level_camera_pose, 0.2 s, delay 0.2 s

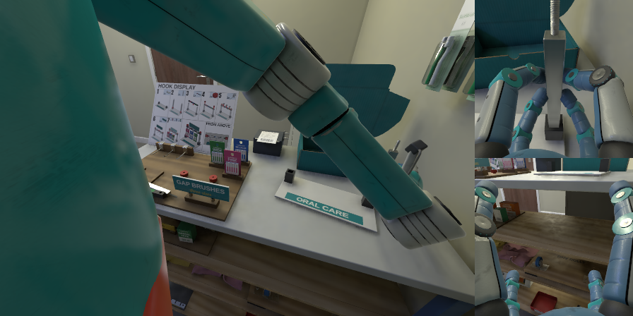R 223 411 -20, -7 -5 100, 68 73 9, 126, tips 0 -73 123, 72 0 123, 0 72 123, -72 0 123. L 367 248 363, 47 17 86, 68 -70 -23, 19, tips 0 17 122, 16 0 122, 0 -16 123, -17 0 122. Base. Head 57 30. Camera 1226, 0 50 86, 100 0 0
R556603245493495600568573509126t500500500i500500500m500500500r500500500 L592562341547517586568430477019t500500500i500500500m500500500r500500500 B500500500 E500500

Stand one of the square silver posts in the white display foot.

L592568341547517586568430477004t500476484i466499474m500536470r535499471 E499500
